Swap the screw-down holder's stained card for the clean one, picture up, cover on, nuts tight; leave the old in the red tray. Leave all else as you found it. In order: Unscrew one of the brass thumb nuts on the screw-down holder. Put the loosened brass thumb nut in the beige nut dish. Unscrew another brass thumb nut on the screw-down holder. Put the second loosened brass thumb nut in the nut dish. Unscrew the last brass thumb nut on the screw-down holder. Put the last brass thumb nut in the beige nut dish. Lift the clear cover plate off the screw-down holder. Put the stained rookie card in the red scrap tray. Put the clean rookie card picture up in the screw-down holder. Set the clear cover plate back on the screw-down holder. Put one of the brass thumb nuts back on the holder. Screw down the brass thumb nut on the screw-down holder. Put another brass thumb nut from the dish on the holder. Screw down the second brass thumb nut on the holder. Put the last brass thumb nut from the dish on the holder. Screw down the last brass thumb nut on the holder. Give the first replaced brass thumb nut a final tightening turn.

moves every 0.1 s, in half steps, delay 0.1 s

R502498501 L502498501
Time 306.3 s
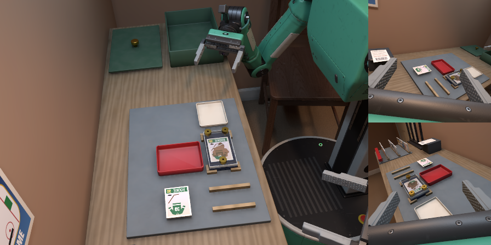C545 R517658467464525410407498536110e568721558 L552636335415511551551497586110e644701345

R502496501 L503494502
R500488503e500490500 L502486504e500490500
R502478504e502478501 L500476503e500478500
R502468504e504468501 L500466503e499468502
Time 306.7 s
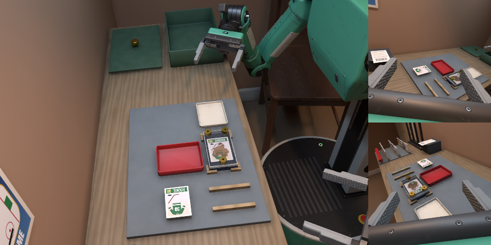C545 R517656467464525410407498536110e568720557 L552635335415511551551497586110e644701344

R502460501e500462500 L503458502e500462500
R502450501e492456497 L503450502e500454497
R502448501e490454498 L502446504e497452493
R502452504e496456499 L500452503e498456496
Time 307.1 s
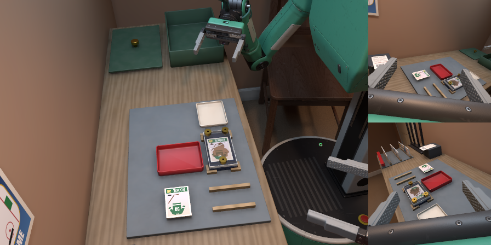C545 R517647467464525410407498536110e567712557 L552625335415512551551497586110e644692344

R502454504e498458499 L500454503e498458499
R502456501e498458499 L503456502e500458500
R502456501e498458499 L503456502e500458500
R500460503e503460500 L502460501e502460501
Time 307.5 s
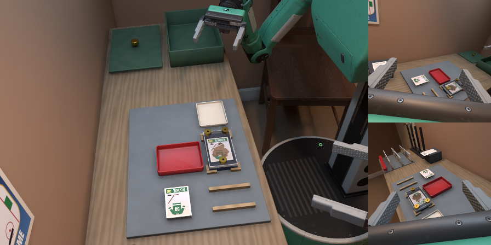C545 R517637467464526410407498536110e566702557 L552615335415512551551497586110e644682344

R502458504e503460500 L500458503e500458500
R503458502e500460500 L502456504e498460499
R502460501e500460500 L502458504e498460499
R500458503e500460500 L502458501e500460500
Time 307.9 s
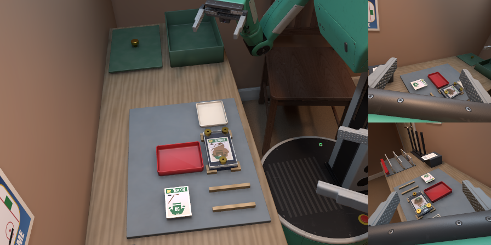C545 R517628467464525410407498536110e566693557 L552606335415512551551497586110e644673344

R502458504e500460500 L502458501e500460500
R503458502e500460500 L503456502e498460499
R502460501e500460500 L502458504e500460500
R500458503e500460500 L502456504e500458500
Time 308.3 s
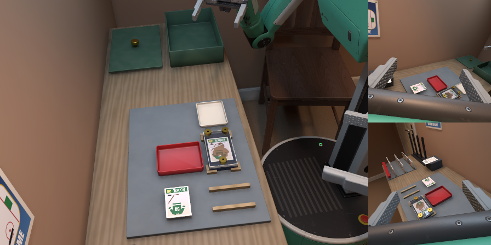C545 R517619467464526410407498536110e566684557 L552597335415511551551497586110e644664344

R502458504e500460500 L502456504e500458500
R503458502e500460500 L503458502e500460500
R502458501e500460500 L502458501e500460500
R500460503e503462500 L500460503e499462502
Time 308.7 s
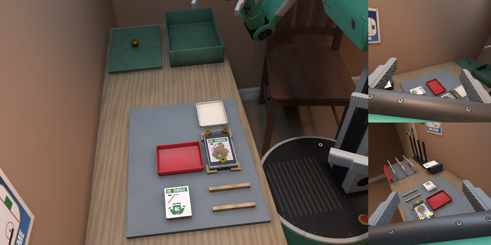C545 R517610467464525410407498536110e566675557 L552588335415512551551497586110e644655344

R502468504e510464502 L502466504e501466506
R502478504e512472504 L502476504e503474507
R503488502e506486502 L503486502e500486503
hold
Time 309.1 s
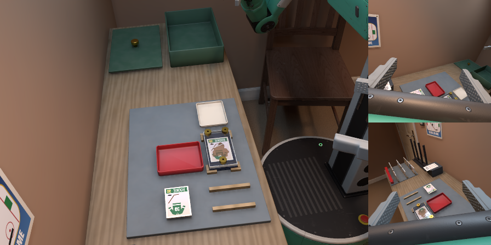C545 R517604467464526410407498536110e568667558 L552582335415511551551497586110e644648345

hold
R500496503
L502496504
R502496504500500500460 L502496504500500500480
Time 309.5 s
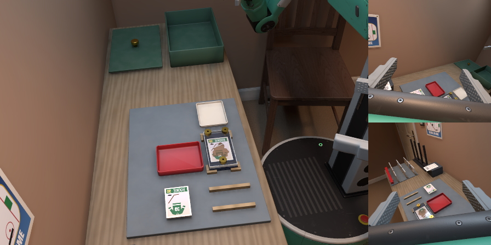C545 R517604467464526410407498536110e568667558 L552582335415512551551497586110e644647345

R502508497501504488460 L499512509497506498500
R500526486501510467460 L492536519492514490500
R497548473504518445460 L484564526487524484500
R495564465507528427467e498506423 L480584532484532481500
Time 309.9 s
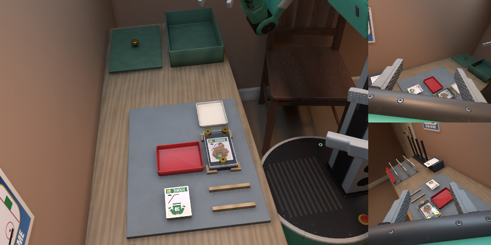C545 R517608465465533412410513541059e568667555 L551588337420518557557498582090e645647344

R496574461508538418500e504508407 L479594534480534479500
R496576461509546416500e493500422 L480594535478534480500
R496574461511552418500e463482472 L480594535477536481500
R496574463513558421500e438466508 L479594537475536483500
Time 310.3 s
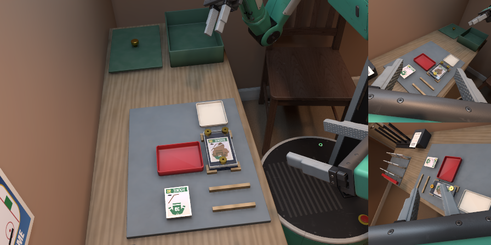C545 R515625455469559426449555565036e568669538 L546609344441538571576499565090e645643341

R494574467516564428500e428456516 L479594534473534483500
R495574465517568434500e426452505 L480592532471534485500
R496572463520572440500e427448493 L481592528472534488500
R498570464522576444500e429442480 L479592527472534491500
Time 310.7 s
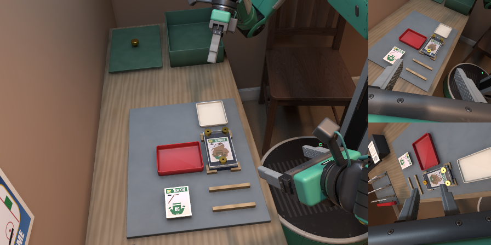C545 R514642447476583449518555581036e553660539 L540631351467558574591499542090e641637336

R498568464525580449500e431436469 L479590527471534492500e466462472
R498570464526584455500e434432459 L481588528470532494500e463466476
R500568466529586462500e442432450 L485572519475526494500e461490493
R500568466532586468500e458440431 L489552516482520497500
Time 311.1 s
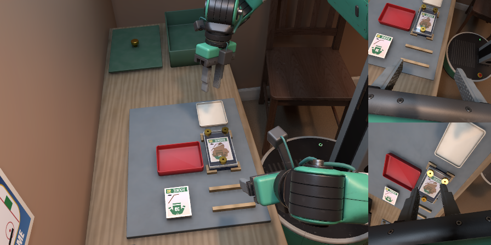C545 R513659438488597480578522558036e539646533 L536651357489575566599500517090e633631331

R496572468526574477500e491472425 L493528510490510500500
R493580468518554485500 L499508504494504501500
R494572474507532493500
R494554484498512496500
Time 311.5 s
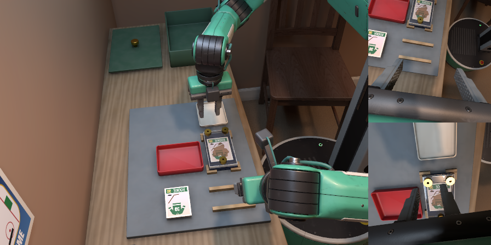C545 R512674431499600501598501518036e535640519 L534657358494579561600500510090e629632332

R497530493
R498510499497500500500
hold
hold
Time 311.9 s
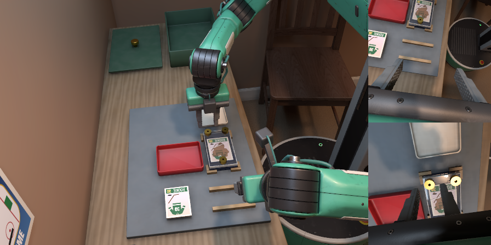C545 R510682429500600501599500512036e538641516 L534657358494579561600500510090e629632331

hold
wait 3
R502496504 L502496504
R504496505 L504496505
hold
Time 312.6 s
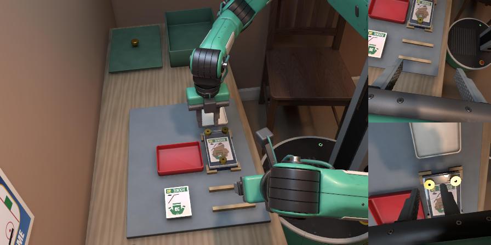C545 R511682429500600501599500513036e538642517 L534657358494579561600500510090e629632331

hold
R502500501
R502520501499504502500
R502538501499506502500
R502542501
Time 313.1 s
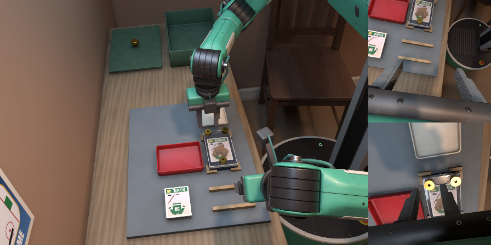C545 R511682429500600500599500512036e538642517 L534657358494579561600500510090e629632331

R500532500500502500500
R502516501
hold
R500498503
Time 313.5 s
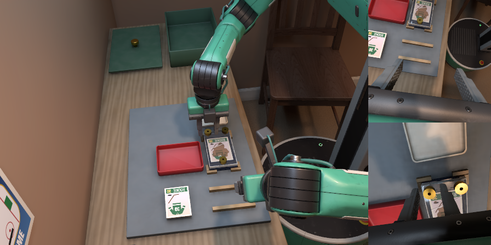C545 R511691429500600501600500509036e540644517 L534657358494579561600500510090e629632331

R500498503500500500464
hold
hold
hold
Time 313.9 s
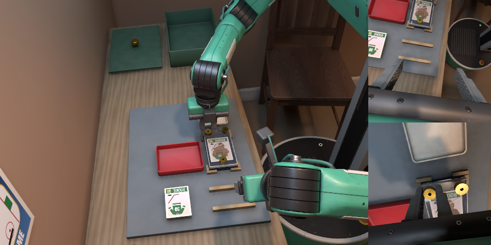C545 R511691429500600501600500509020e540644517 L534657358494579561600500510090e629632331

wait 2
R502498501498456499500
R502498501498410499500
R502498501500394500500
R502496501500396500500
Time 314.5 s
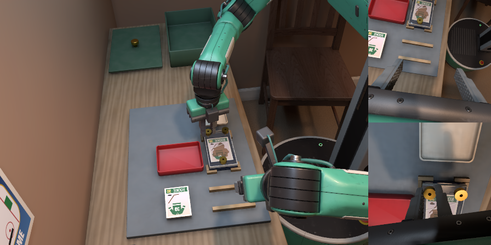C545 R511691429500600500591500541020e537642518 L534657358494579561600500510090e629632331

R502496501500396500500
R502496501500396500500
R502496501500396500500
R503496502500396500500e484476499
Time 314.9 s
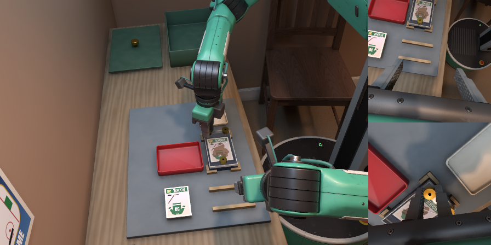C545 R511691429500600500534500594020e531635520 L534657358494579561600500510090e629632331

R503496502500396500500
R503496502500396500500
R503496502500396500500
R503496502500396500500
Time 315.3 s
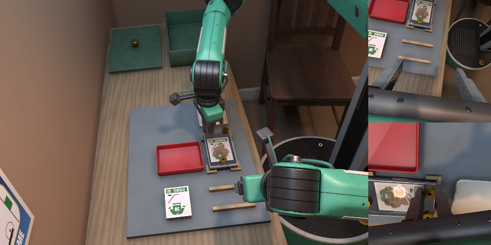C545 R511691429500600500457500590020e527629521 L534657358494579561600500510090e629632331

R503496502503396500500
R502496501502394501500
R502496501500394500500
R500496503500396500500
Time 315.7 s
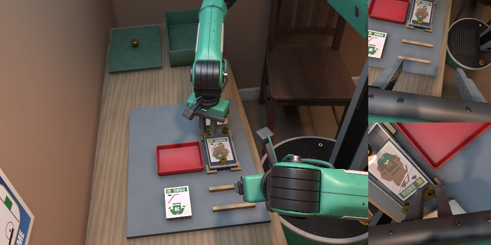C545 R511691428500600500405500532020e524622520 L534657358494579561600500510090e629632331

R500496503500396500500e492482494
R500496503500396500500
R500496503500394500500
R502496501500396500500
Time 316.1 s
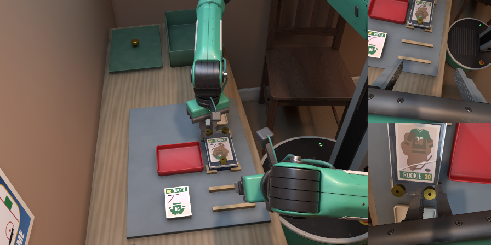C545 R511691429500600500411500454020e522618520 L534657358494579561600500510090e629632331

R502494501502396501500
R502496501500396500500
R502496501500396500500
R502496501500396500500
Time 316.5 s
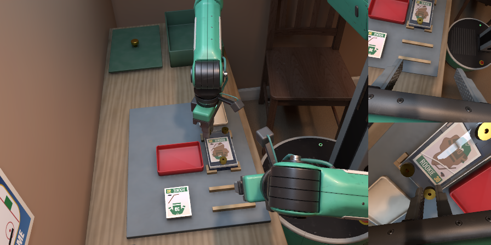C545 R511691429501600500470501404020e520613519 L534657358494579561600500510090e629632331

R502496501500394500500
R502496501499396502500
R502496501499394502500
R502496501500402500510e499492494
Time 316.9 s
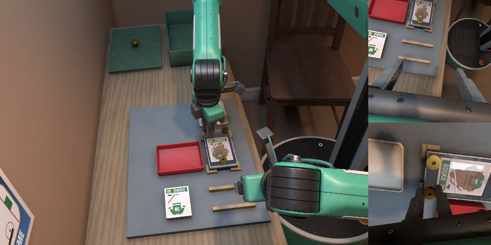C545 R511691429500600501547500412020e519609518 L534657358494579561600500510090e629632331

R503496500500440500500
hold
R500498503500496500500
R500498503500506500500
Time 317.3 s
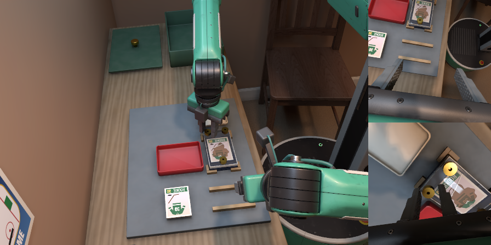C545 R511691428500600500582500443030e518607517 L534657358494579561600500510090e629632331

R502498504499548502500
R502500504499588502500
R500500503500606500500
R502498501498612499500
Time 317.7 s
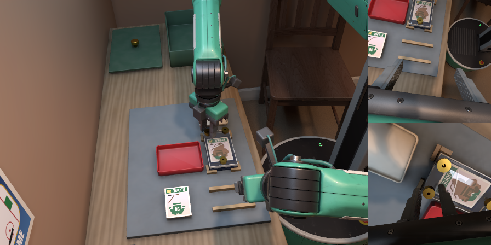C545 R511691429500600500559500419030e519609518 L534657358494579561600500510090e629632331

R503498502498610499500
R502498504500608500500
R500498503499608502500e509524501
R500498503499610502500
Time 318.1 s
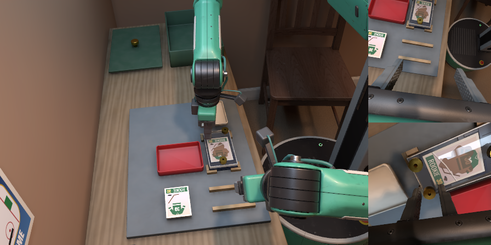C545 R511691429501600500479500402030e520612519 L534657358494579561600500510090e629632331

R502498501500610500500
R502498501500610500500
R503500502500610500500
R500498503499608502500
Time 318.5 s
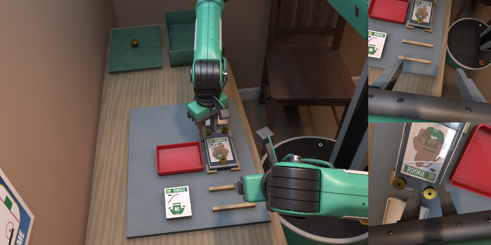C545 R511691428500600501413501451030e522617520 L534657358494579561600500510090e629632331

R502498504499610502500
R500498503499610502500e514530500
R502498501500608500500
R503498502500608500500
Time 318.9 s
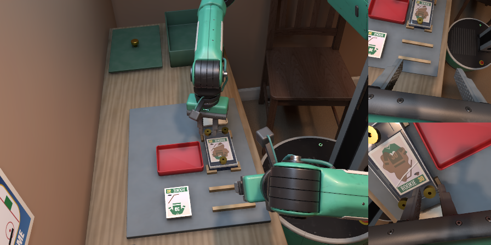C545 R510691429500600500405500532030e524622520 L534657358494579561600500510090e629632331

R503498502499608502500
R500500503499608502500
R502500501500610500500
R502498501500610500500
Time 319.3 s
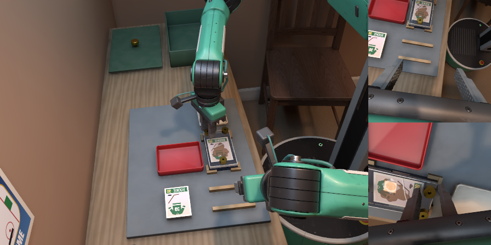C545 R511691429500600500459500591030e527628521 L534657358494579561600500510090e629632331

R503498502499610502500e523534494
R502498504499610502500
R502498504500610500500
R500498503500602500500
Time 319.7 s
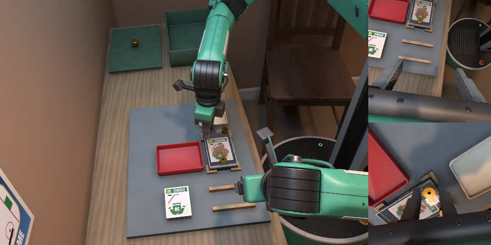C545 R511691429500600500541500591030e532635520 L534657358494579561600500510090e629632331

R502500501500562500500
R502498501500520500500
R502498501
R502498501499500502470
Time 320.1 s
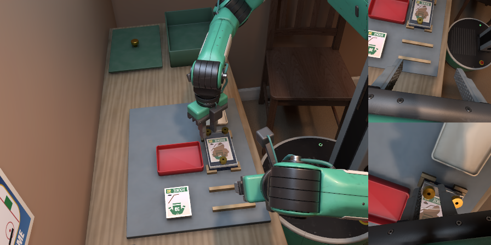C545 R511691429500600500579500562030e535639519 L534657358494579561600500510090e629632331

hold
R502498504500500500500
hold
hold
hold
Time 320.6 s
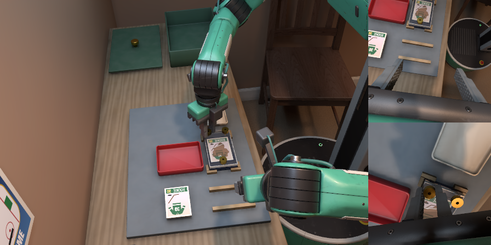C545 R511691428500600500579500561020e535639519 L534657358494579561600500510090e629632331

R500498503500454500500
R500498503500406500500
R502498501500390500500
R502498501502390501500
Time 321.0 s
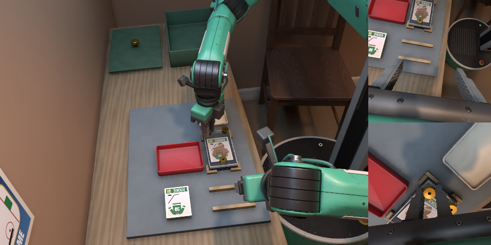C545 R511691429500600500544500590020e532636520 L534657358494579561600500510090e629632331

R502498501502392501500e483474496
R502496501500392500500
R502496501500388500500
R502496501500390500500
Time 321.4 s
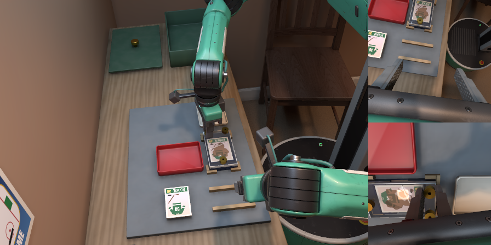C545 R511691429500600500463500593020e528630521 L534657358494579561600500510090e629632331

R502496501500392500500
R502496501500390500500
R502496501500390500500
R502496501502388501500
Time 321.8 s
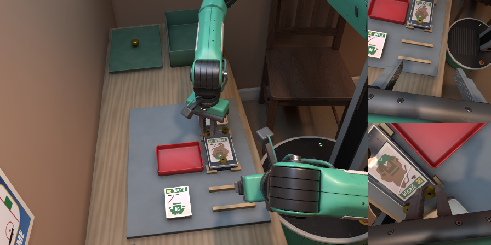C545 R511691429500600500411500545020e524623521 L534657358494579561600500510090e629632331

R502496501500390500500
R502496501500392500500
R502496501500390500500e495484494
R502496501500390500500
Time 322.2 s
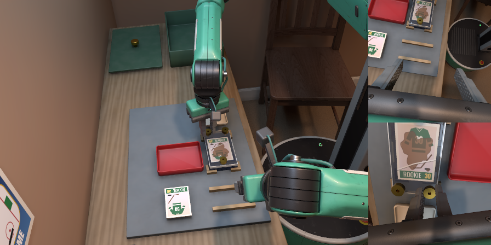C545 R511691429500600500411500454020e521617520 L534657358494579561600500510090e629632331

R502496501500390500500
R502496501500388500500
R502496501500392500500
R502496501500390500500
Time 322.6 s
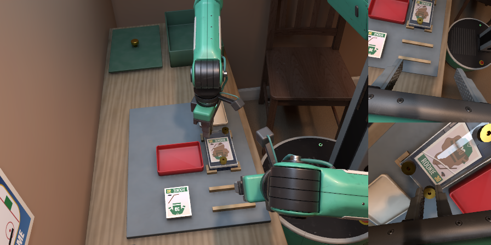C545 R511691429500600500475500403020e520613519 L534657358494579561600500510090e629632331

R502496501500390500500
R502496501500390500500
R502496501500392500500
R502498501499398502511
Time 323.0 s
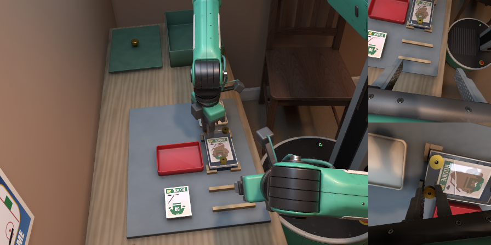C545 R511691429501600501554500416020e519609518 L534657358494579561600500510090e629632331

R502496501499436502500
R502498504500476500500
hold
R500498503500508500500
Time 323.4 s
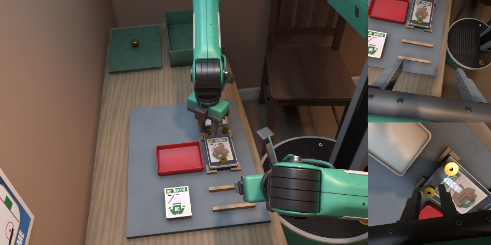C545 R511690429500600500583500444031e518607518 L534657358494579561600500510090e629632331

R502498501500548500500
R503498502500588500500
R503498502500604500500e507522500
R500498503499610502500
